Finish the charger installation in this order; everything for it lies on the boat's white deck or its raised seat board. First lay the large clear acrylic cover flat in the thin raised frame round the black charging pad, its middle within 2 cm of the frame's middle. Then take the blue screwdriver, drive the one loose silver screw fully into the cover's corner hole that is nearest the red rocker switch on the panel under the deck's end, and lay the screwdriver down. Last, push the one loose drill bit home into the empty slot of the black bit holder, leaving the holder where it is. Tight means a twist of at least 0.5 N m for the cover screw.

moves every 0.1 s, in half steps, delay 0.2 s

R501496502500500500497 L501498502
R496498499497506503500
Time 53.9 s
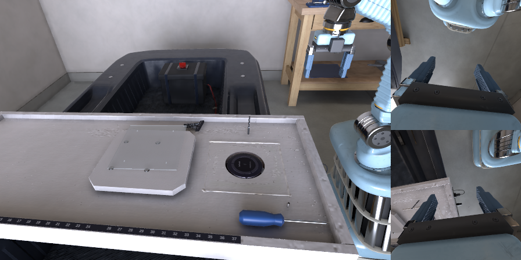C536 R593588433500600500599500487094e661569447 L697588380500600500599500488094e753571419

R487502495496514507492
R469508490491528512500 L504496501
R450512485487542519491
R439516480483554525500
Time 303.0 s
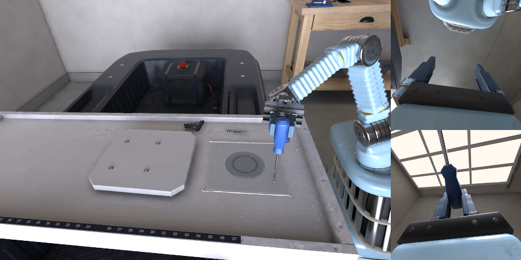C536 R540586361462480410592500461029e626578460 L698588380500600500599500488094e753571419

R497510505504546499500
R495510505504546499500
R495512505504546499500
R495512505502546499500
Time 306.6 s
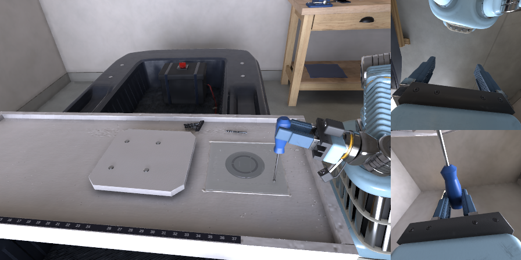C536 R539586365404480519481499402029e627579428 L698588380500600500599500488094e753571419

R500500498502456499500
R502500499502456499500
R502500499502454499500
R503502497502454499500
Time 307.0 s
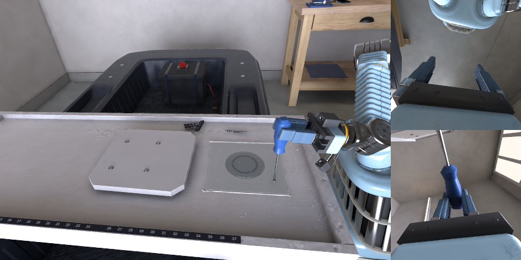C536 R538586364403480488512499401029e629576442 L698588380500600500599500488094e753571419

R503502497502454499500
R505502497502456499500
R505502497502454499500
R505500497502454499500
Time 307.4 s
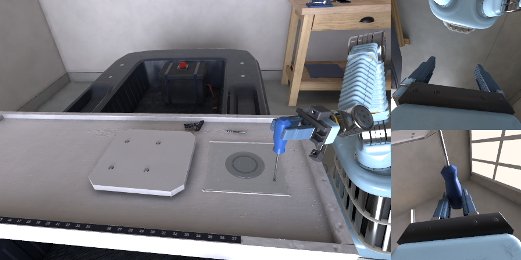C536 R539586363411480459542499409029e632575454 L698588380500600500599500488094e753571419

R505500497504454499500
R505500497504454499500
R506500500502454500500
R506500500502454500500
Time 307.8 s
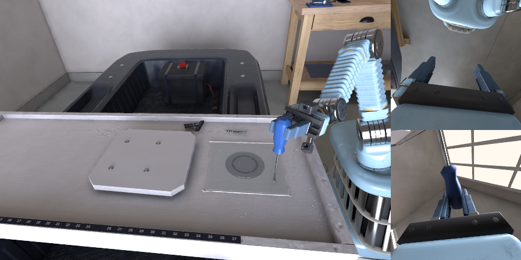C536 R539586362428480433568499427029e631576460 L698588380500600500599500488094e753571419

R506498500502454500500
R506498500502456500500
R507500498501456502500
R507500498501454502500
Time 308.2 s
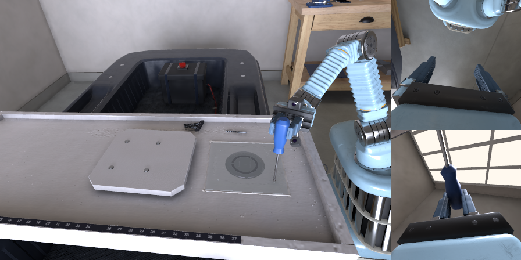C536 R540586362453480414588499452029e627577460 L698588380500600500599500488094e753571419

R509498498503454503500
R509498498503454503500
R509498498501456502500
R506498500500462502500
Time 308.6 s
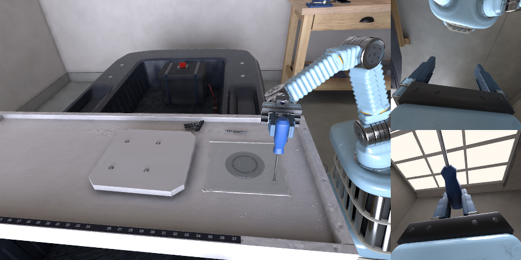C536 R541586361482480404598499482029e624578439 L698588380500600500599500488094e753571419

R506498500500470502500
R506498501500482502500
R504498501
hold
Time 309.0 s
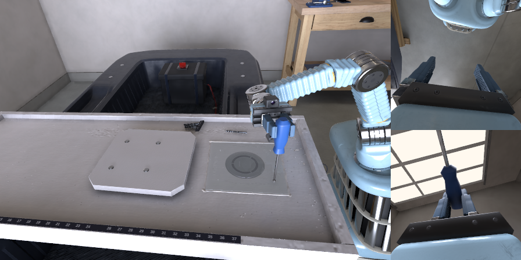C536 R541586361505481402600499506029e617585426 L698588380500600500599500488094e754571419

hold
R502500500501506502500e511494499
R500504500501516502500
R500504500503528503500
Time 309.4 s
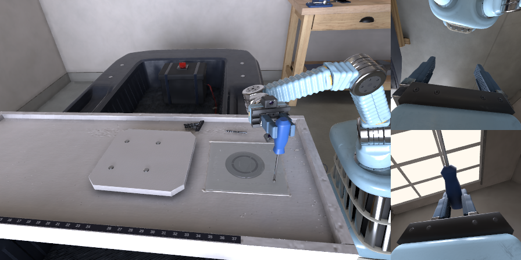C536 R541586361506481402600499507029e617585426 L698588380500600500599500488094e753571419

R498504501504538501500
R497504505502542500500
R494506509502544500500
R492508506502544499500
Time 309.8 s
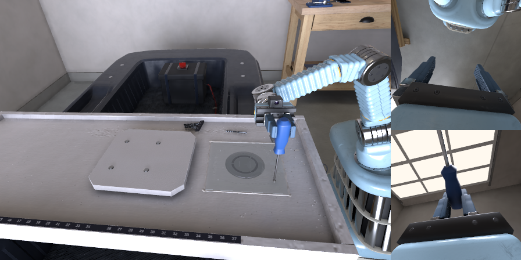C536 R541586361486481403599500486029e625578440 L698588380500600500599500488094e753571419

R494508507504542499500
R497508505504544499500
R497508505504544499500
R497510505504544499500
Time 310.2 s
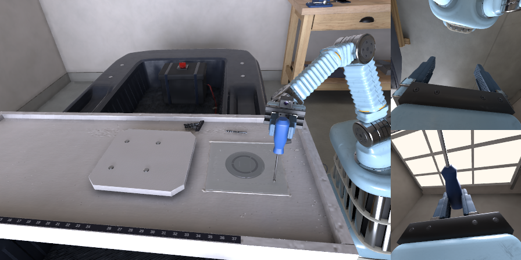C536 R540586362459480411591500458029e625579463 L698588380500600500599500488094e753571419

R495510505504544499500
R495510505504546499500
R495510505504546499500
R496510507502546499500
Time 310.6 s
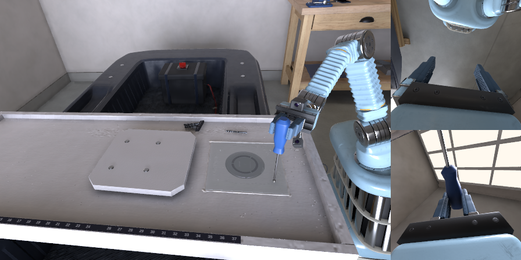C536 R539586362435481426575500434029e630577462 L698588380500600500599500488094e753571419

R496510507502546499500
R496510507502546499500
R496510507502546499500
R496510509502546499500
